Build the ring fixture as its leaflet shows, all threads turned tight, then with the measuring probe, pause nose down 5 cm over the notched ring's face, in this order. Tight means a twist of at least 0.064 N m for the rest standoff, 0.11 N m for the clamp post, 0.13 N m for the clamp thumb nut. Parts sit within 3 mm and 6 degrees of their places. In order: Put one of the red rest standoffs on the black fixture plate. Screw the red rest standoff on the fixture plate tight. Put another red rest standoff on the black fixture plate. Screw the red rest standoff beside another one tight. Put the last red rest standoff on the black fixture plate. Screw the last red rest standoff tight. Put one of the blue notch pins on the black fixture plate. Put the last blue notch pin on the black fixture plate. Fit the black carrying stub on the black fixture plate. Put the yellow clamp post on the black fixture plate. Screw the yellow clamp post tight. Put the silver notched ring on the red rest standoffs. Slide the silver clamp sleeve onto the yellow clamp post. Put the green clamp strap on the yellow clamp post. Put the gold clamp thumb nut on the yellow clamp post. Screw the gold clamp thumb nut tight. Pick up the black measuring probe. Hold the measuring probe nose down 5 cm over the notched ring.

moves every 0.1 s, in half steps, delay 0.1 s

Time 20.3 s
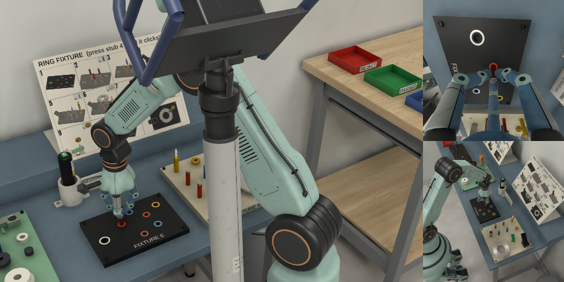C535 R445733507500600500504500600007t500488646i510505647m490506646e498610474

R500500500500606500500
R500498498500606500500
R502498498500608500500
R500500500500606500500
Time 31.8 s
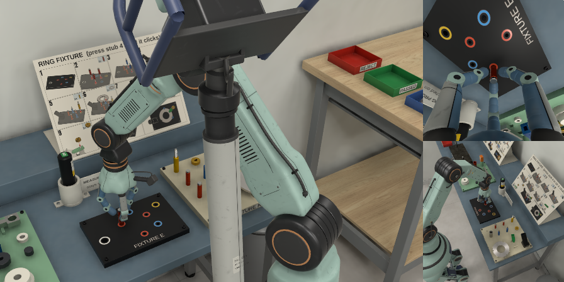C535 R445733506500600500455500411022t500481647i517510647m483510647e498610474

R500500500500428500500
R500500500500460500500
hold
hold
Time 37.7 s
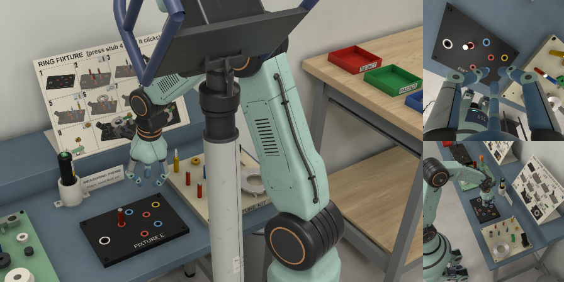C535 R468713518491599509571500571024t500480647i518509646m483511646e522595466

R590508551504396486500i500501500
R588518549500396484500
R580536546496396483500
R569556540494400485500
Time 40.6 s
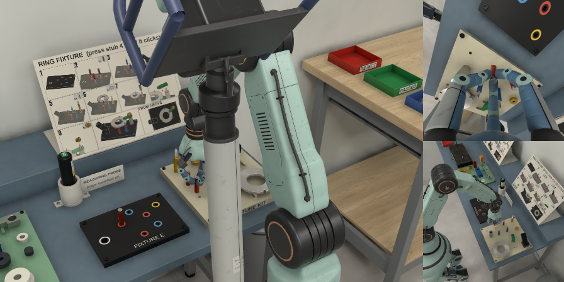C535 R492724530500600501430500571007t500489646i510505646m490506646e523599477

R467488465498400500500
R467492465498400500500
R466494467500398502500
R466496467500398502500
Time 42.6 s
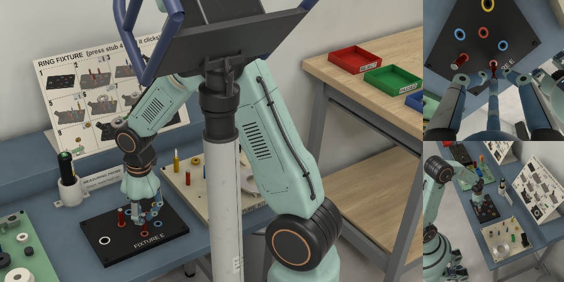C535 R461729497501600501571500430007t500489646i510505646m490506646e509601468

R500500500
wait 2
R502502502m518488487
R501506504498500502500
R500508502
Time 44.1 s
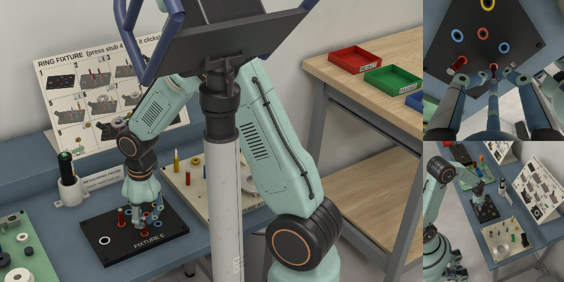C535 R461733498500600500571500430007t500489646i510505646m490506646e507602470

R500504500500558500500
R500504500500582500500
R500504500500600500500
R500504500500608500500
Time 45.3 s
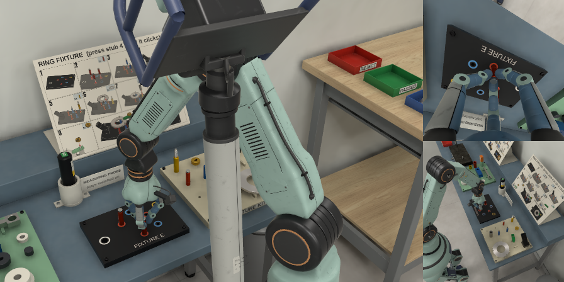C535 R461733498500600501403500475007t500489646i511505646m490506646e507602469

R500504500500610500500
R500504500500608500500
R500504500500608500500
R500504500500608500500
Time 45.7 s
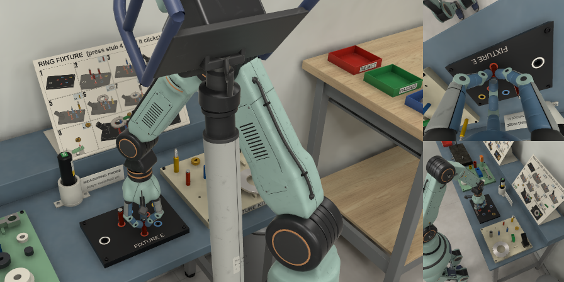C535 R461733498500600501411500545007t500489646i511505646m490506646e507602469

R500502502500608500500
R500502502500608500500
R500504500500610500500
R500502500500610500500
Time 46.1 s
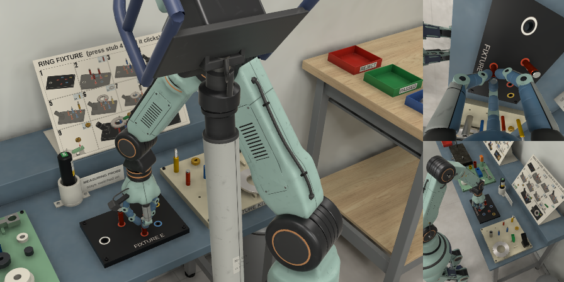C535 R461733498501600501481499598007t500489646i511505646m490506646e507602469

R500502502500610500500
R500502502500608500500
R500502500502608500500
R500502500502608500500
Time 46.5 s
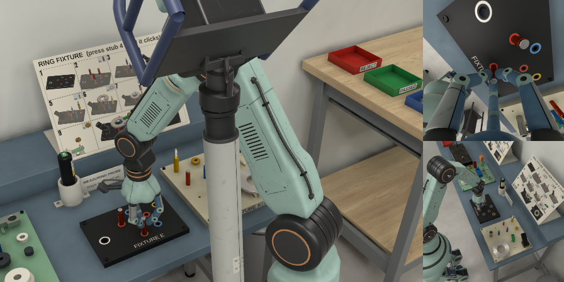C535 R461733498501600500560499580007t500489646i510505646m490506646e507602469

R500502500500608500500
R500502502500608500500
R500502502500604500500
R500502500500588500500
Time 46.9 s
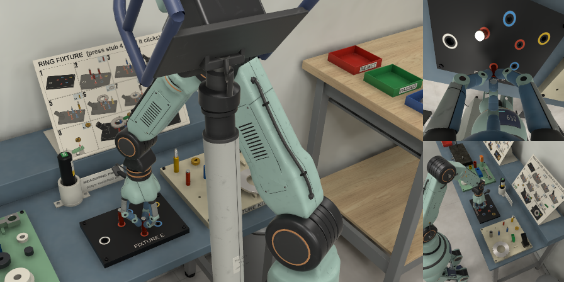C535 R460733498501600500599499512007t500489646i510505646m490506646e507603470

R500502500500570500500
R500502500500540500500
hold
hold
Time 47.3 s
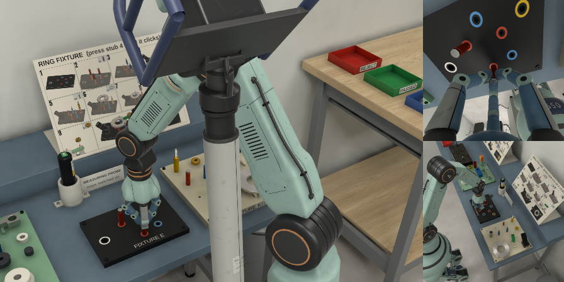C535 R460733498500600499595499469007t500489646i510505646m490506646e507602470

R500502500500494500500t500511494i485493491m513490491
R500502500500484500500t500504498i495498497m505497497
R500502500500464500500t500499500i501500500m499501500
R500502500500440500500t500497500i503501500m498502500
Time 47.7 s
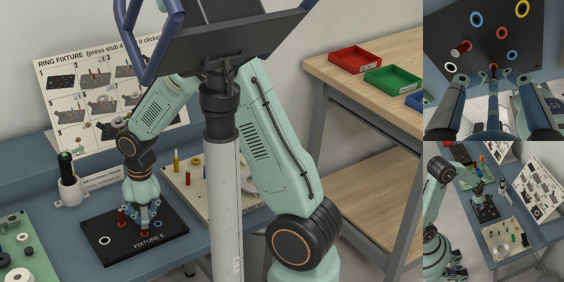C535 R460733498500600499597499477009t500488646i511506646m489506646e507602470

R500502500500414500500t500495500i504502500m496502500
R500502500500394500500t500494500i505503500m496503500
R500500498500386500500
R500498498500386500500
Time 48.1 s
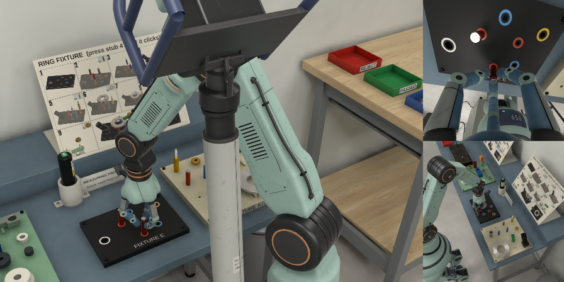C535 R461733498501600500590499544019t500482646i515508646m485508646e507603470

R500498500500386500500
R502498500500386500500
R502498500500384500500
R500500500500386498500
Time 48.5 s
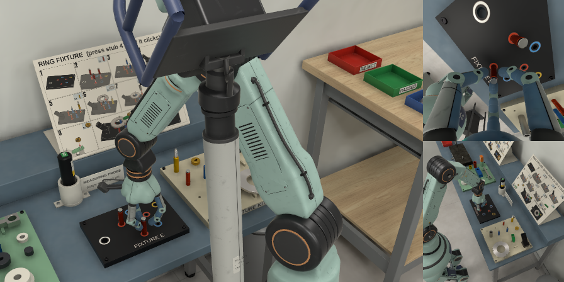C535 R461733498501600501525499597022t500481646i517509646m484510646e507602469

R500500500500386498500
R500500500498386500500
R500500500498384500500
R500500502500384500500
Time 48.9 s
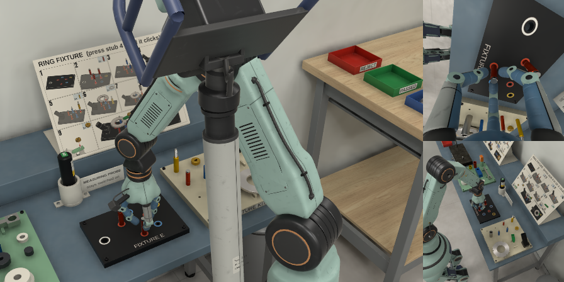C535 R461733498501600501442500582022t500481646i517510646m484510646e507602469

R500500502500384500500
R500500500500386500500
R500500500500388498500
R500500500500384498500
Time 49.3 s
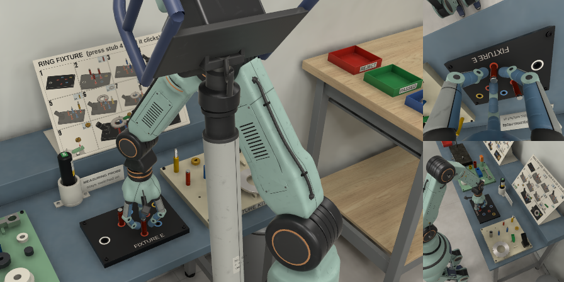C535 R461733498500600501400500508022t500481646i517510646m484510646e507602469

R500500500498384500500
R500500500498386500500
R500500500500386498500
R500500500500388498500
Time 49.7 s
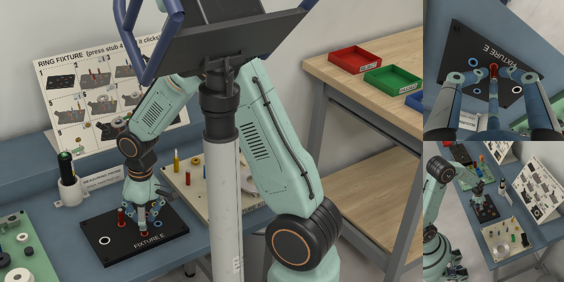C535 R461733498500600500430500429022t500481646i517510646m484510646e507602469

R498500500500406500500
R500500500500430500500
R500500500500460500500
R500500500
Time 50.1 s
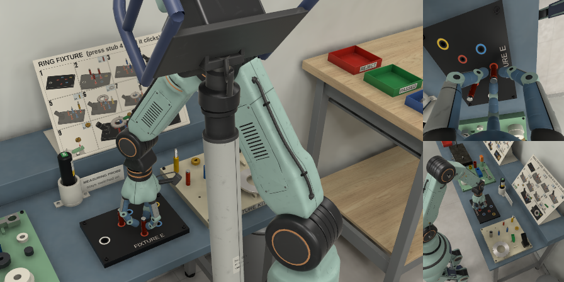C535 R461732498500600501486501401022t500481646i517510646m484510646e507602469

hold
hold
R500500500500506500500t500504500i496498500m503498500
R500500500500510500500
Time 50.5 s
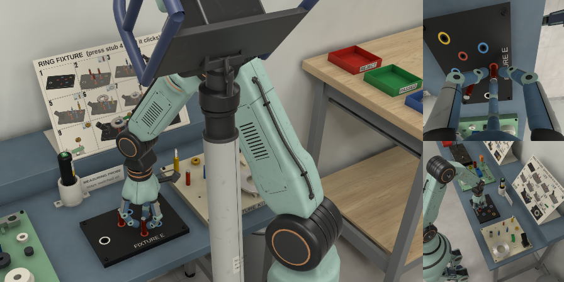C535 R461732498500600501487501401022t500481646i517509646m484510646e507602469

R500500500500510500500t500504500m503498500
R500500500500510500500t500504500i496498500m504498500
R500500500500512500500t500504500i496498500
R500500500500514500500t500504500m504498500
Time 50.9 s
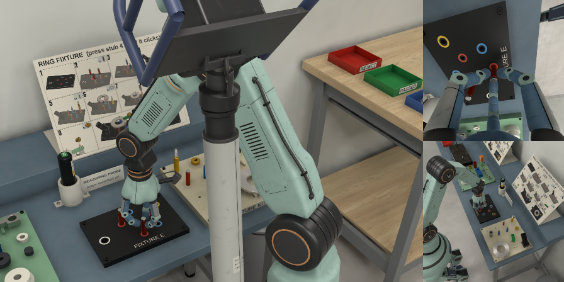C535 R461732498500600501479501402012t500486646i512507646m488507646e507602469

R500500500500524500500t500500499i499500500m501500500
R500500500500538500500t500505497i492496496m508495496
R500502500500560500500t500511493i485491490m515491490
R500502500500582500500t500515492i480489487m519488487
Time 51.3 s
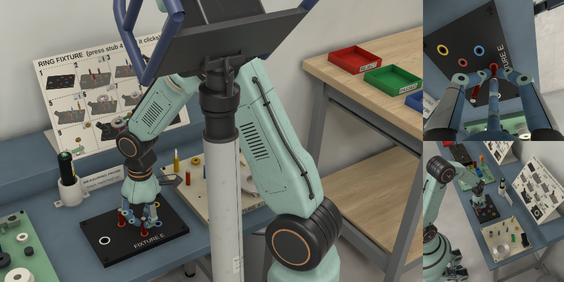C535 R461733498500600501456501410009t500488646i511506646m489507646e507602469

R500500500500596500500
R500498500500602500500m517488488
R500498500500604500500
R500500500500604500500
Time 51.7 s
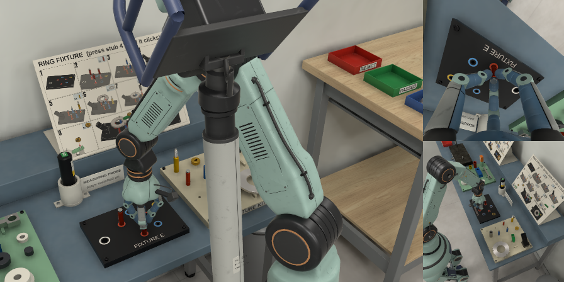C535 R461733498501600500408501462007t500489645i510505646m490506646e507602469

R500500500500606500500
R500498500500606502500
R500498500500606502500
R500500502500606500500
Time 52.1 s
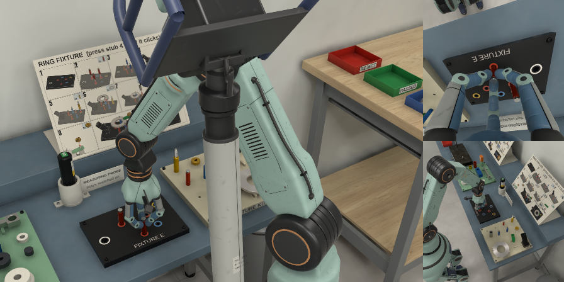C535 R461733498500600500408500540007t500489645i510505646m490506646e507602469

R500500502500606500500
R500498500500606500500
R500498500500604500500
R500500500500606500500
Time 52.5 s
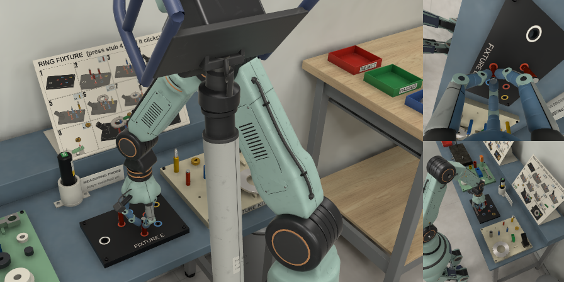C535 R461733498501600500465500594007t500489645i510505646m490506646e507602469

R500500500500606500500
R500498500500606500500
R500498500500606500500
R500500500502606500500
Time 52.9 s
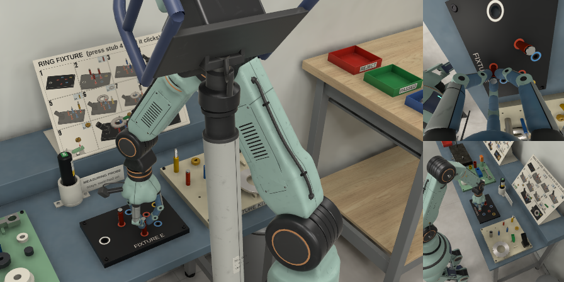C535 R461733498501600500543500590007t500489645i510505646m490506646e507602470

R500500500502604500500i481492488m516488488
R500498500500604500500
R500498500500606500500
R500500500500602500500
